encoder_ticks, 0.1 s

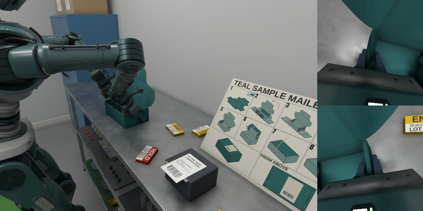R joints 93 25 -129 108 -145 56 -71, 497 -103 27, 59 4 -81, 5 -100 -1, 18. L joints 91 27 -119 112 47 -67 106, 465 97 46, 49 3 -87, 8 -100 1, 23. Torso joints 459. Base. Camera 78 -884 474, 51 76 -40, 83 -56 -1
3105,2336,579,3277,398,2687,1241,18,3078,2357,690,3321,2582,1285,3249,23,459,0,0,2048

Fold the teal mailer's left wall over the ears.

3069,2329,570,3256,341,2693,1271,18,3050,2349,660,3309,2469,1281,3308,14,463,0,0,2048
